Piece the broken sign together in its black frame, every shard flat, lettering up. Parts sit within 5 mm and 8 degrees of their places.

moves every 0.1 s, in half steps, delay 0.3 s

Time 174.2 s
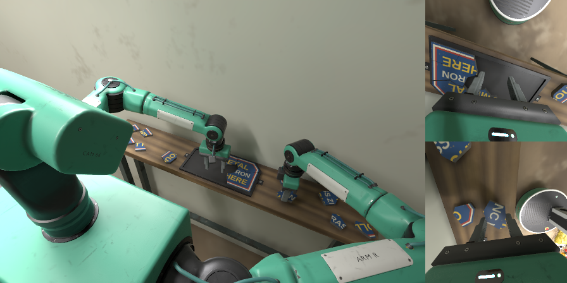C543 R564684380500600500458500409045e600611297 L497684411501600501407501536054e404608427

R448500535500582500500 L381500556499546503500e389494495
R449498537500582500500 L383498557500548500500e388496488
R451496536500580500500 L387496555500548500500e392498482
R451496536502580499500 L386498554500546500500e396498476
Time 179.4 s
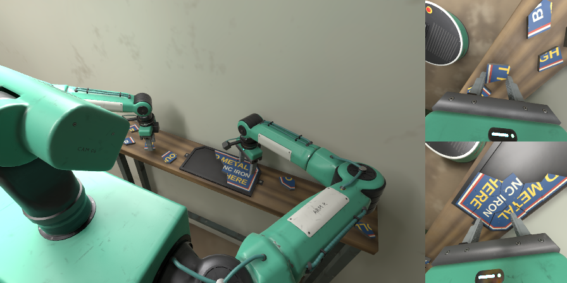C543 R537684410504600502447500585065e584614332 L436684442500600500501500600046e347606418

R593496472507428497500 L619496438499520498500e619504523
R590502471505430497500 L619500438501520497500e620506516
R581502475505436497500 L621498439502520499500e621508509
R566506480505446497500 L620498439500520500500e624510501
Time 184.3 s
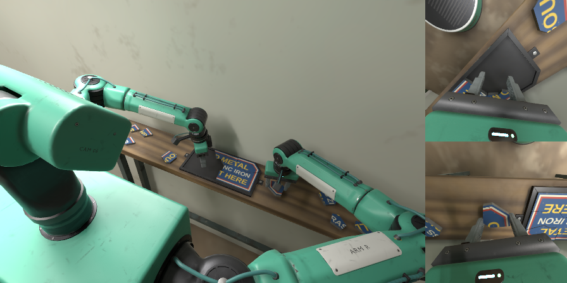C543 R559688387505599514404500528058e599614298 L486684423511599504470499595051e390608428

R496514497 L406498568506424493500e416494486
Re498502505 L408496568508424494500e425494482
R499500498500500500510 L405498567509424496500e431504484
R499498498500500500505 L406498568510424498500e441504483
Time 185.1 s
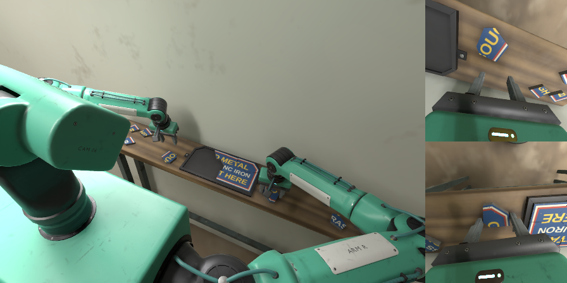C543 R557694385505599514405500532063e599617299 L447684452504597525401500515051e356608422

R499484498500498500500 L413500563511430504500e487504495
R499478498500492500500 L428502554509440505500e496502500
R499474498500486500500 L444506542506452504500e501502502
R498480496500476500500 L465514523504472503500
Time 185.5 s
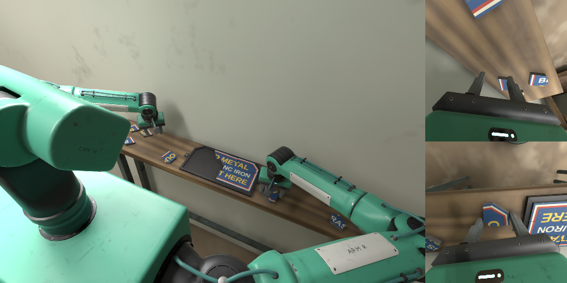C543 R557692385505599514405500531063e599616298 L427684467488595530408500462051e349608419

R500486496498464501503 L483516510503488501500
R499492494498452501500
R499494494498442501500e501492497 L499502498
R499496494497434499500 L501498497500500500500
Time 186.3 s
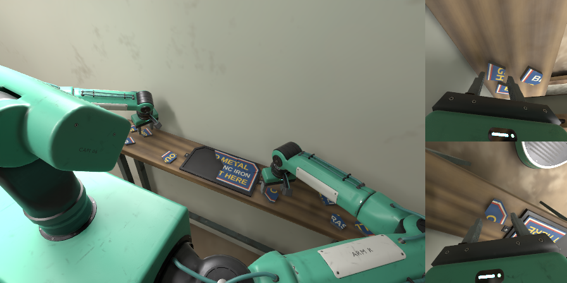C543 R556687384496599512405500468066e600613296 L419687473479594529420500440051e349609419

R498498492498430496500e497496512
R497500495499438498500e496498515
R500500496499450498500
R500502496499466498500
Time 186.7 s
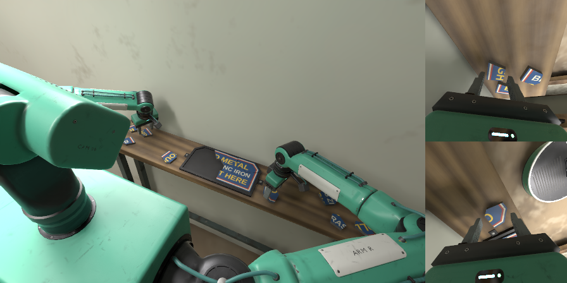C543 R556687382493600506436500423066e600612297 L419687473479594528420500440051e349609419

R500502496499480498500
R499502498
hold
hold
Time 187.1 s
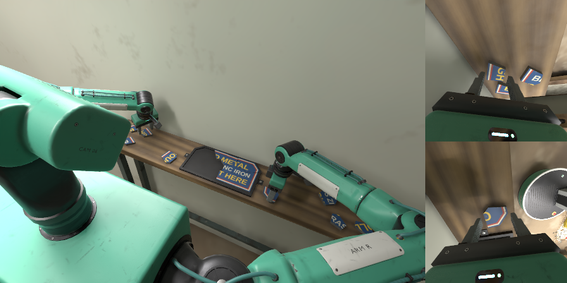C543 R556688382493600503458500409066e600612297 L419687473479594529420500440051e349609419

hold
hold
hold
R501498497 L503498496
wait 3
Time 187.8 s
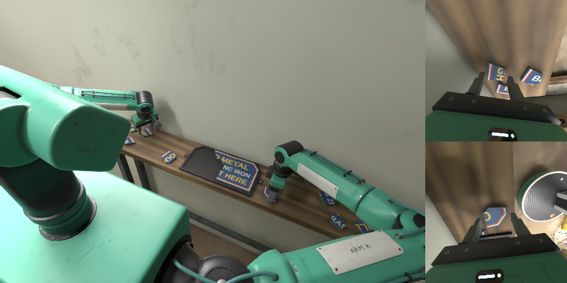C543 R556688382493600503459500409066e600612298 L419687473479594529420500440051e349609419

R498504496 L499504498
R498510496 L499510498
R499512498 L499512498
R499512498 L499512498
R499512498 L499514498
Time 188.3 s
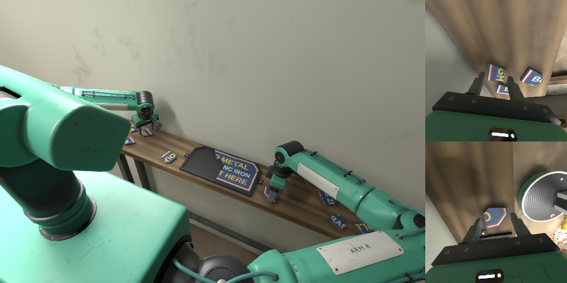C543 R556689382493600503459500409066e600613298 L419688473479594528420500440051e350610419

R497508499 L499516498
R497504499 L499510498
R499502498502500499489 L499504498500500500488
hold
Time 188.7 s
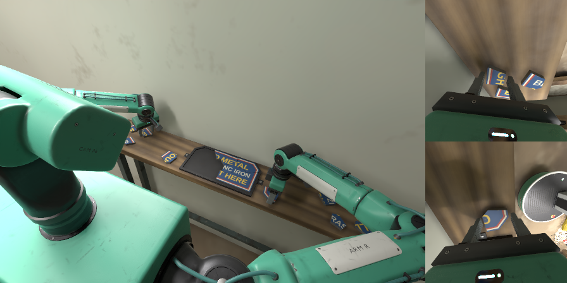C543 R556692382493600503459500409066e599614298 L419691473479594529420500440051e350612420

hold
R499498498500500500493
R499496498 L499496498500500500494
R499482498 L499484498
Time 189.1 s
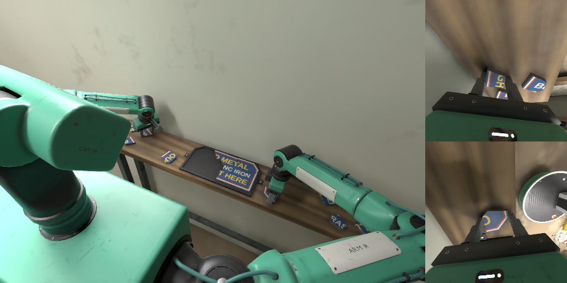C543 R556692382493600504459501409059e599614298 L419692473479594528420500440043e350612420

R495466503500504500500 L500472496500502500500
R473458522500520500500 L505468482500516500500
R445464543500538500500e481488564 L512474464500532500500
R419478567500554500500e470492591 L521484446502552499500e474488488
R403490581501566502500e455502612 L527494430500566500500e470490488
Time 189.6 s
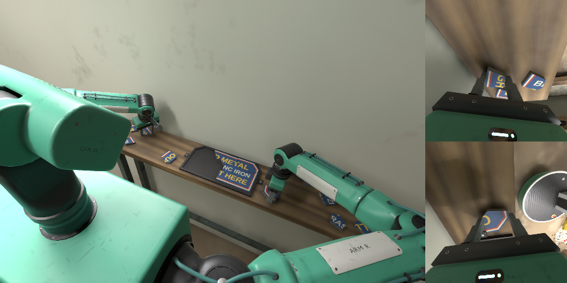C543 R556688383493600504457501410059e599612300 L420689472480594529419500442043e349610419

R397496586501572502500e443508619 L530498424500572500500e470494488
R396498584500574500500e435510617 L530498424500570500500e473498489
R398496583500574500500e427512612 L528498432500564500500e477500489
R397498586500574500500e417510610 L527500439500556500500e484500494
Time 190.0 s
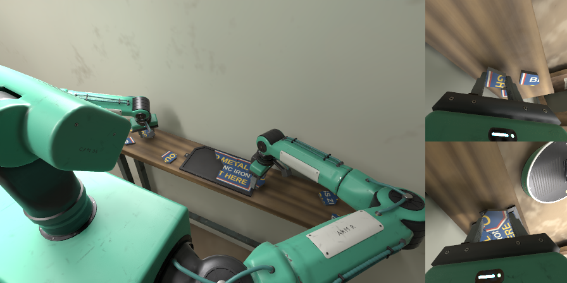C543 R538685397495600506424500435059e591612321 L424687460493593535402500479043e342608416

R399498585502572499500e411506602 L522504448500548500500
R399498585502572499500e400512598 L519506456500540500500
R402496584502572499500e394510590 L511516471500526500500
R405498580503568501500e392510580 L507524481498514501500
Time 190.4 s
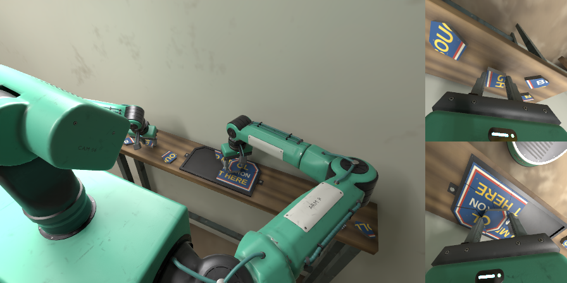C543 R516685416499600507401500483059e574613344 L430687447508593535403500523043e338608413

R417500568503560501500e398514566 L502524490
R437500554503548501500e415510549 L503512496500502500500
R463506533502532499500 L503504496
R483510515500516500500 L502500495502500499510
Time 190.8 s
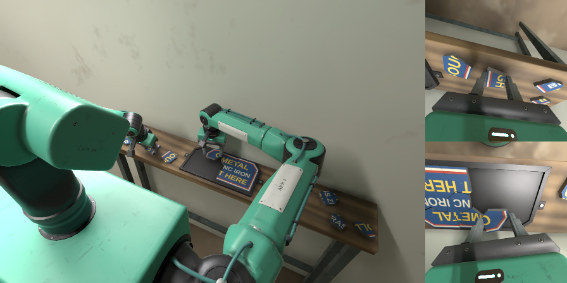C543 R495685433503600507405501532059e552615360 L432691442514594533408500540043e338610413

R495506504501506502500 L501500497500500500505
hold
R501498497
hold
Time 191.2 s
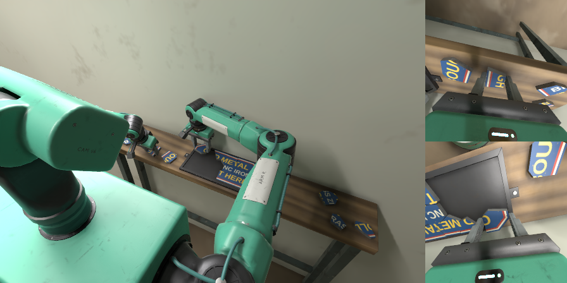C543 R488687440504600506414501551059e544617364 L432693442514593533408500540053e338611413

hold
L501494497
L501490497
L501484497
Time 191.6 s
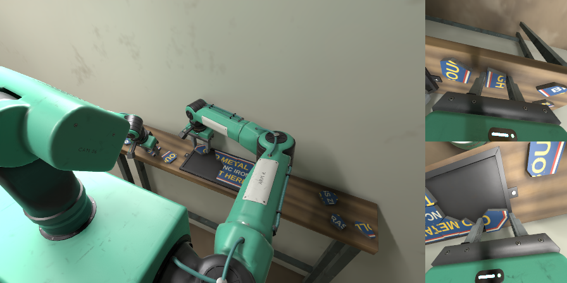C543 R488687440504600507414500551059e544617364 L432693442514593533408500540048e338610413

L501478497496498502500
L499474498489498505500
L499478498480500509500
L501486497473500513503
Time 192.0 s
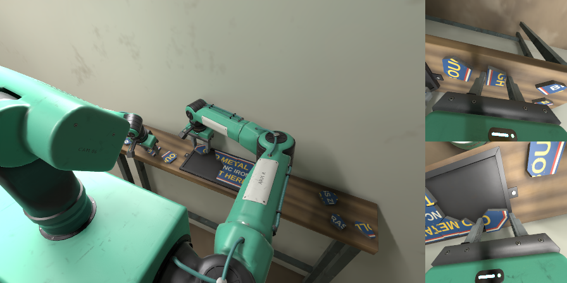C543 R488687440504600507414500551059e544617364 L432690442514594532408500540048e338610413

L504494498467500515500
Re495502503 L502498499467500515500e542490522
L501502497474500510500
L500502496486500507500
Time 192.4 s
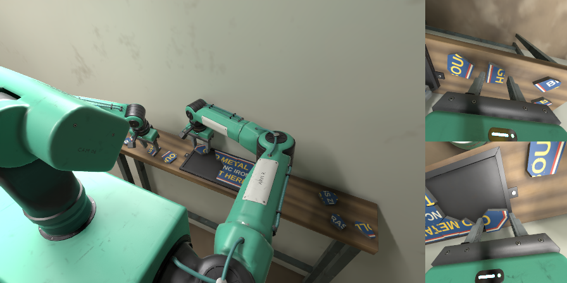C543 R488687440504600507414500551059e544617364 L432687442506599514408500539051e342607416

L500502496493500503500
hold
hold
hold
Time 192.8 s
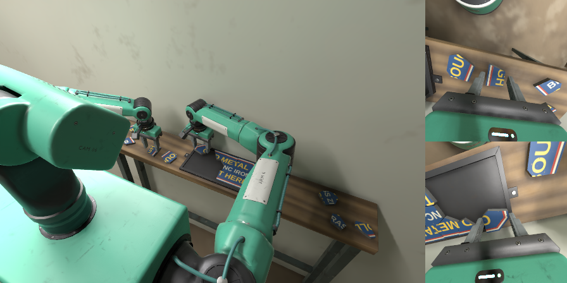C543 R488687440504600507414500551059e544617364 L432688442500600500408500540051e347606418

hold
hold
R503496496
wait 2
R501498497
hold
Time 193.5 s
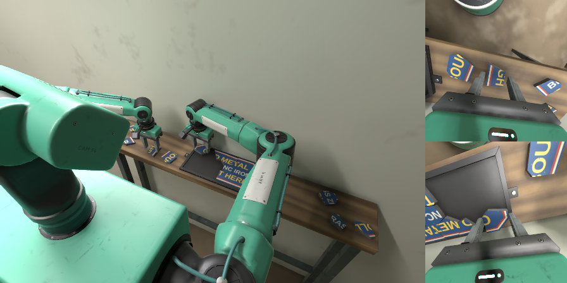C543 R488687440504600507414500551059e544617364 L433688442500600500408500540051e347606418

hold
L499504498500502500500
R500502496501500497500 L499510498
R500510496 L499512498500502500500
R501516497500500500500 L501510497
R501516502 L501510497
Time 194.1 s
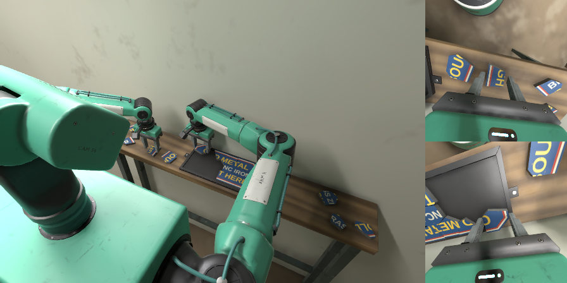C543 R488687440505600507414500551059e544617364 L432690442500600500408500540051e347607418

R499512503 L501508497
R500506500 L499506498
R502500499500500500510 L499502498502500499489
R502498499500500500505
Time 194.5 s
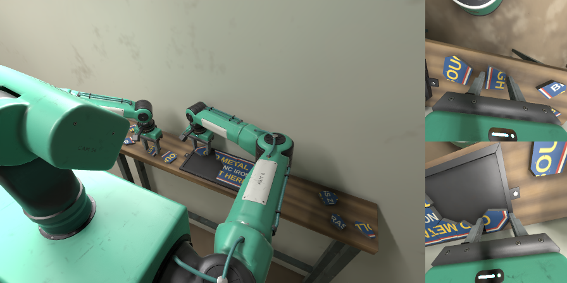C543 R488691441504600507414500551059e543619365 L432692442500600500409500541051e347608418

R501498497 L501498497500500500494
hold
R503494496 L501494497
R505480496 L503480496
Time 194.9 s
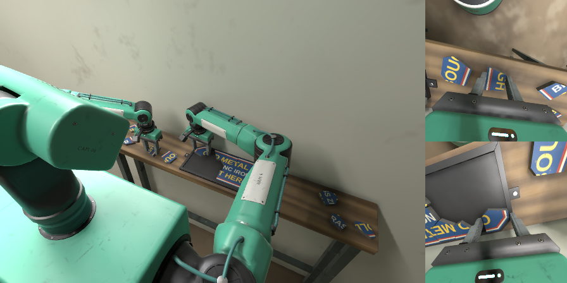C543 R488691441505600506414501551064e542619365 L432693442501600500409500541043e347608418

R513466490 L506464495500504500500
R545464474500502500500 L534460482500522500500
R581470455500502500506e577478462 L563464466501544502500e553482524
R611484444500504500500e595482444 L595476453501564502500e579484531
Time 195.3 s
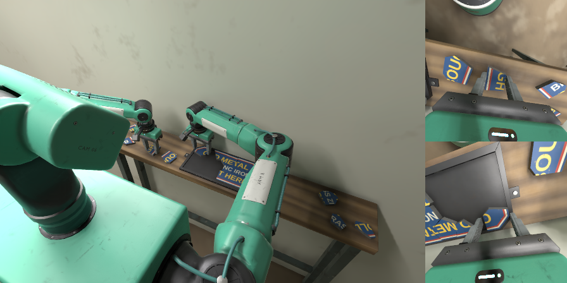C543 R488689441505600506414501551064e543619365 L432690442501600500409500541043e347608418

R619494438e597492434 L610488446500574500500e598494534
R620500435500504500500e594496427 L614496442500580500500e605502530
R618498436e588496423 L613500440500580500500e614504526
R618496436500504500500e580496421 L613498440500580500500e615504519
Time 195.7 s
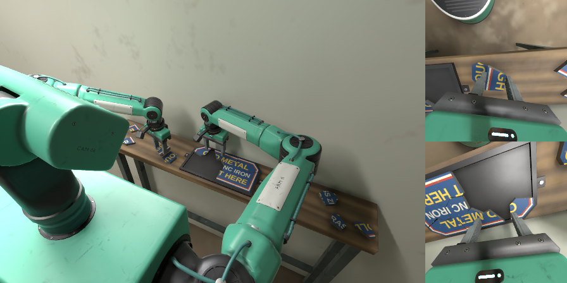C543 R509684430505600507415501553070e563614353 L450684434500600500434500575043e362604424

R620498435e574496417 L614498442499580498500e616508512
R621500437500504500500e566498414 L613498445501578497500e616506503
R621498437e558498415 L610498446502576499500
R621498437498504501500e553498411 L594498451502568499500
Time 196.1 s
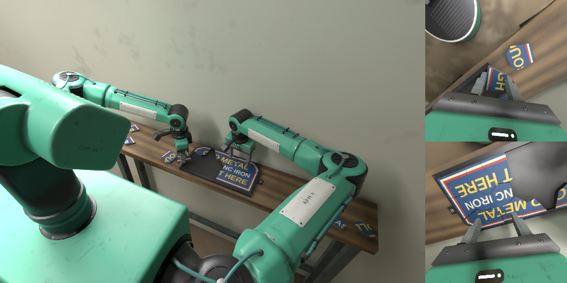C543 R535684417505600507416500555070e581612335 L475685422499600500488500599043e386605428

R618498436498504501500e544500415 L574502461500554500500
R618498436499504498500e539498418 L545508474500534500500
R617496438499504498500e531496421 L524508486499518498500
R617500438e526502424 L506510493499508498500
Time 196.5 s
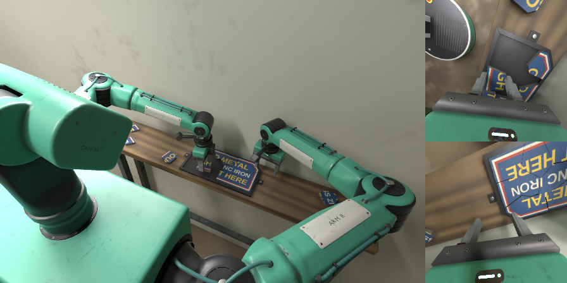C543 R560684404504600506418500557070e593612315 L495685412499600501536500593043e407606426

R617494438500504500500e522498421 L500498500
R615500435500504500500e518500425
R611498441500504500500e512498437
R596502450
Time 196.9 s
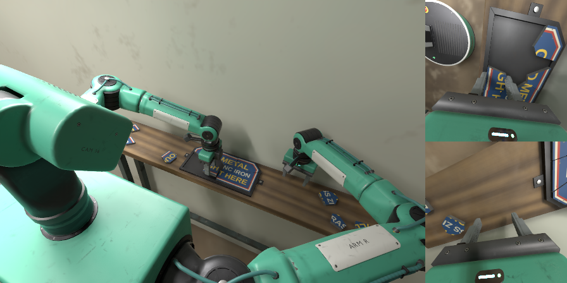C543 R586684391505600506419500559070e600611297 L498687410500600501544500590043e410607426

R574510461499504498500
R544516475
R519518489
R503510496
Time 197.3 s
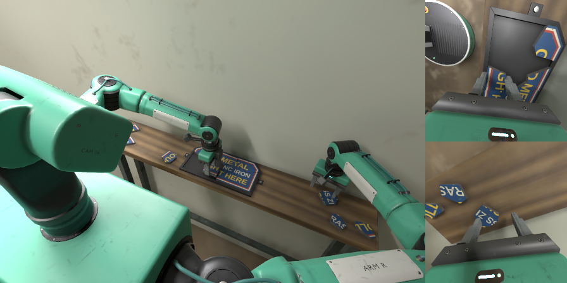C543 R607686380504600506421500561070e602611285 L498687410500600501544499590043e410607426

R497502499
hold
hold
hold
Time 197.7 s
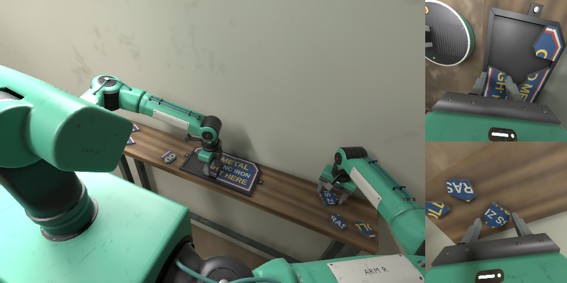C543 R610688379505600506421500562070e602612284 L498687410500600501544499590043e410607426

hold
R494496501 L496498500
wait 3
R497502499 L497500499
R497508499 L497504499
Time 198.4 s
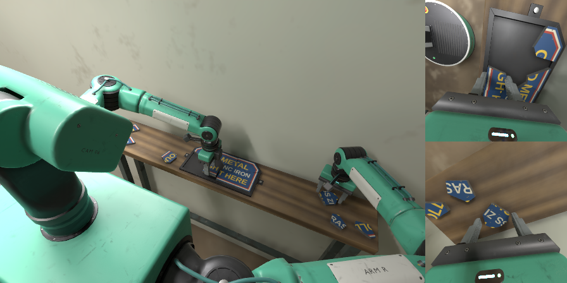C543 R609688379505600506421500562070e602612284 L498687410500600501544499590043e410607426

R497512499 L497512499500498500500
R497510499 L496516497
R497508499 L497516495
R497506499 L499514494
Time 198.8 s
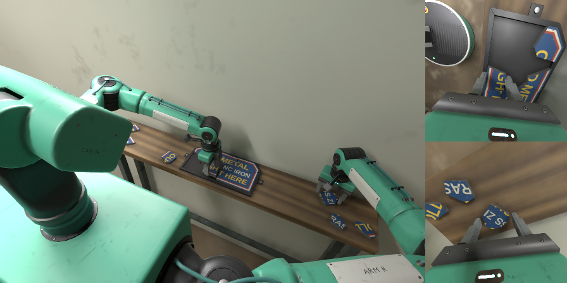C543 R609690379505600506421500562070e602613285 L498688410500600501543500590043e410608426

hold
R497500499500500500490 L498502496502500499510
L498498496502500499505
hold
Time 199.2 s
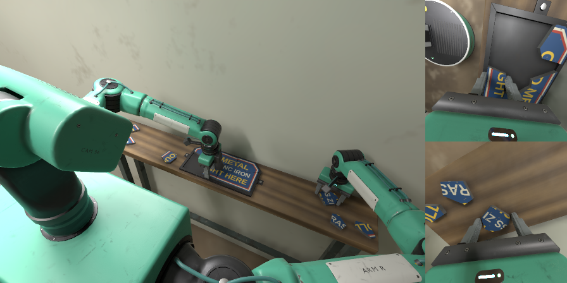C543 R609692379505600506421500562070e602614285 L498691410500600501543500590043e411610426

hold
R498496501500500500494 L498496501
R497482499 L496482502500498500500
R494466501500498500500 L489466505500494500500
R469458510500492500500 L462462518500472500500
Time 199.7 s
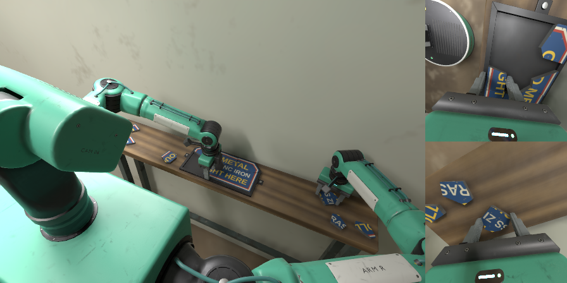C543 R609692379505600506421500562064e602614285 L498691409500600501543499590048e411610426

R435462522500482500500e498486523 L434468533500448500516e436478510
R403476534500472500500e495492540 L414480547499432498500e412486510
R385488543500468500500e492496553 L407492551499424498500e406494507
R376498547500464500500e489502561 L403500552500420500500e406498502
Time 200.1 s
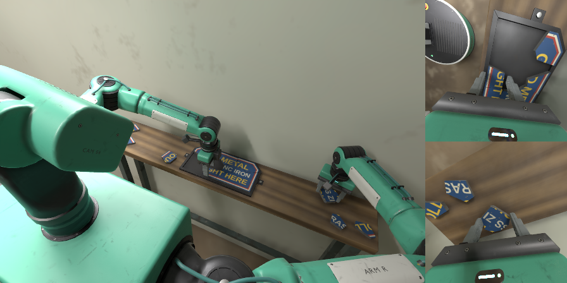C543 R607687380504600506420500560064e602612285 L496686411500600501536499593048e407607426

R378498546500464500500e484504569 L405500551500422500500e408498497
R379496544500464500500e480502576 L406498549500422500500e413498493
R375496544500464500500e476502580 L408500548500424500500e415498489
R375496545500464500500e470506582 L420506542500436500500
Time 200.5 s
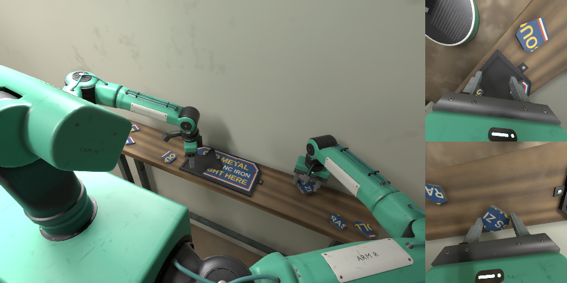C543 R581685390503600507407501537064e600611298 L474684423500600501476499597064e382605427

R377496544503466501500e465506585 L438510533500450500500
R377500544503466501500e460508585 L462518518500468500500
R381500543501464502500e453510588 L483520506500486500500
R380496545500464500500e446504592 L495512503
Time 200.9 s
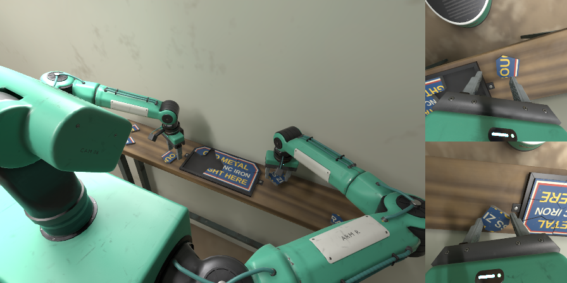C543 R556684399502600507401501512064e594611315 L457685432500600501431500573064e366604425

R380496545500464500500e441506590
R379498544500466500500e436506585 L499498498500500500500
R386498540501468502500e432508581
R405500534501472502500
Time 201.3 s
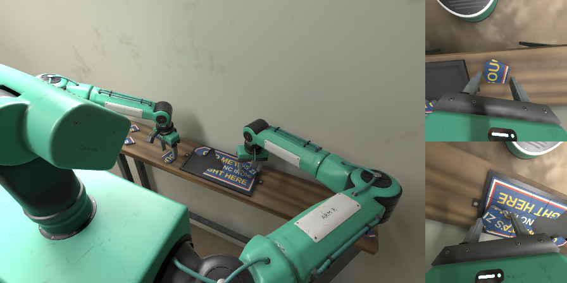C543 R534684408500600508401501489064e586612328 L453688434500600501424500565064e365606425

R424502527501476502500
R452506516500486500500
R477510507500494500500
R492508502
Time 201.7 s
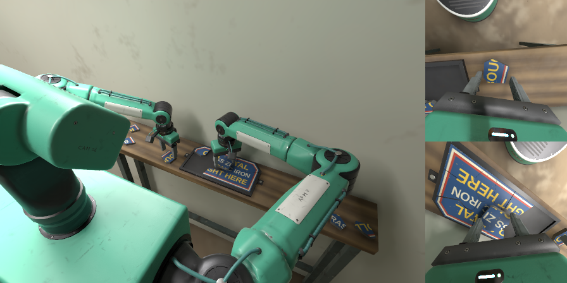C543 R508685417497600507407500464064e571614347 L453688435500600500424500565064e365606425

R499500498503498501500
hold
hold
hold
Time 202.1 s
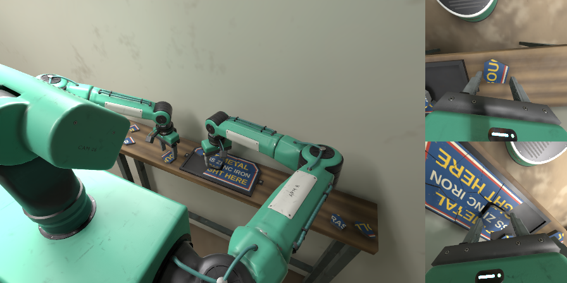C543 R503687419497600506408500460064e568615349 L453688435500600500424500565064e365606425

hold
R503498496 L503498496
hold
R503500496 L503498496
hold
R501498497
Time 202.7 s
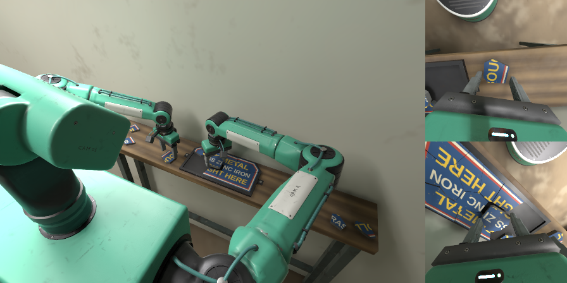C543 R503687419497600507409500459064e569615348 L453688434500600500424500565064e365606425

hold
L499500498
R501500497499500498500 L499506498
R501502497 L499510498
R501502497 L501512497
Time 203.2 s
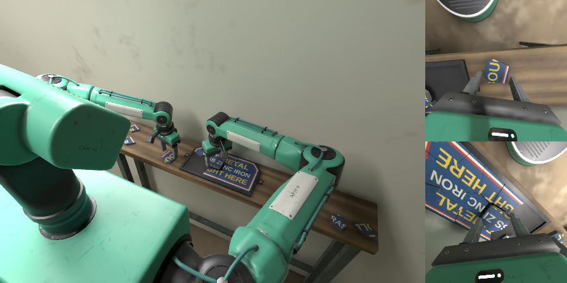C543 R504687419497600507409500459064e569615348 L454688434500600501424500565064e365606425

R500506496 L501512497
R500510496 L501510497
R503510496 L501506497
R505506496
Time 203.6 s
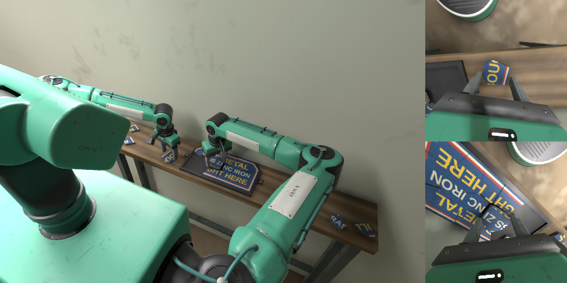C543 R504688419498600507409501459064e568616348 L454691435500600501424500565064e366607425

L499500498
hold
R501498497500500500510 L499498498500500500489
R501498497500500500505 L501498497
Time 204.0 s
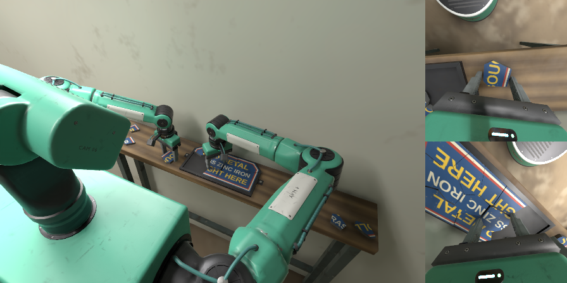C543 R504690419498600507409501459064e569617348 L454692435500600500424500565064e366608425

hold
hold
R505492496500502500500 L501490497500500500493
R509478491500506500500 L501472497500500500504
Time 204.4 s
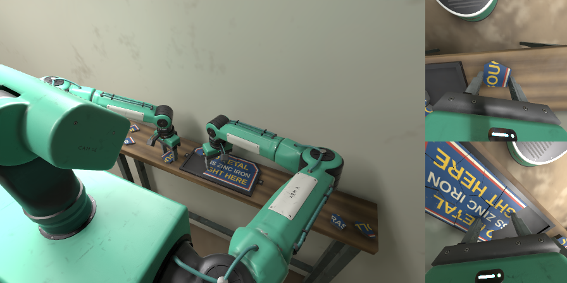C543 R504690418498600507409501459069e569617348 L454692435500600500424500565058e366608425

R530468479502522499500e524480480 L508460494500488500500
R566470462503544501500e550480452 L520462486500468500500
R596482446501560502479e563488433 L534472479501448502500
R612492436500568500500e568492419 L546484476501432502500
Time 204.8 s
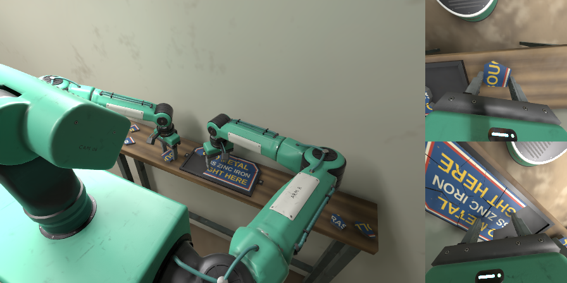C543 R506687418498600507407501462069e570616347 L454689435501600500424500564058e365607425

R613498436500572500500e561496418 L550492474500424500500
R612500436500574500500e559496410 L547498473499422498500
R610498437500574500500 L547496473500422500500
R611498435500574500500 L547498473500422500500
